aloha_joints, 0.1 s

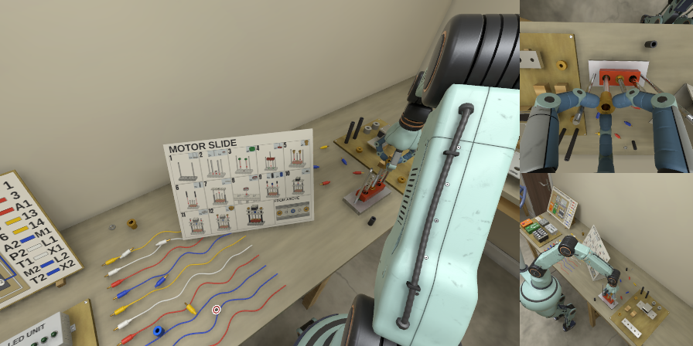R joints 59 33 90 8 54 -125, 268 -468 143, -1 0 -100, 48 88 0, 21, tips 0 -19 132, 16 9 132, -16 8 132. Torso joints 278. Base. Camera 39 167 696, 56 -37 -74, -55 -84 0
[1.033, 0.569, 1.575, 0.136, 0.937, -2.179, 0.15, 0.000, -0.019, 0.132, 0.016, 0.009, 0.132, -0.016, 0.008, 0.132, 0.278, 0.000, 0.000, 0.000]

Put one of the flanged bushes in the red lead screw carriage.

[1.032, 0.575, 1.577, 0.137, 0.929, -2.179, 0.04, 0.000, -0.014, 0.129, 0.009, 0.004, 0.128, -0.010, 0.005, 0.128, 0.278, 0.000, 0.000, 0.000]
